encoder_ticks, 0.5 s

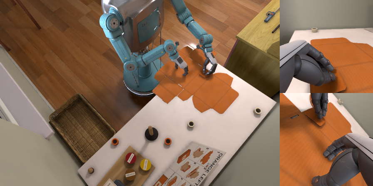R joints 32 8 -53 107 -6 -93 52, 457 -27 818, 0 -3 -100, 100 0 0, 55, tips 15 12 124, 21 82 126, 4 81 125. L joints 30 12 -23 83 37 -42 34, 599 67 828, 14 -69 -71, -99 -10 -10, 4, tips 15 -37 125, 21 -56 126, 4 -55 125. Torso joints 293. Base. Camera 863 -659 2021, -37 23 -90, 70 71 -11
2417,2143,1446,3263,1983,986,2638,55,15,12,124,21,82,126,4,81,125,2390,2190,1782,2997,2470,1574,2432,4,15,-37,125,21,-56,126,4,-55,125,293,0,0,2048

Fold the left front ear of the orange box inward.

2415,2143,1448,3247,1993,987,2634,53,15,13,124,22,82,126,4,81,125,2317,2328,1864,3136,2620,1547,2412,5,15,-37,124,21,-57,125,4,-57,125,293,0,0,2048
